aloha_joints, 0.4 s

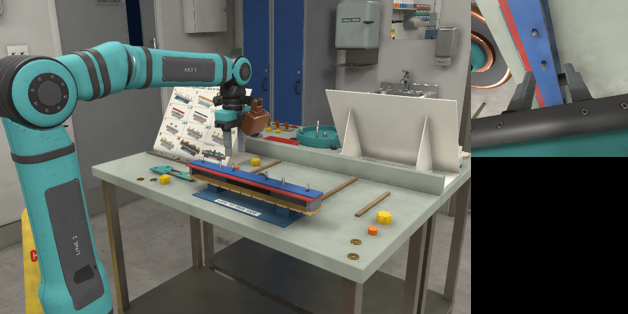R joints 11 -9 106 0 83 94, 553 -101 143, 0 -1 -100, 97 -26 0, 44. Base. Camera -461 -635 477, 85 44 -30, 46 -89 -3
[0.199, -0.159, 1.842, -0.005, 1.454, 1.633, 0.40, 0.000, 0.000, 0.000]

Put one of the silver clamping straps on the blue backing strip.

[-0.026, -0.071, 1.744, 0.000, 1.463, 1.857, 0.40, 0.000, 0.000, 0.000]
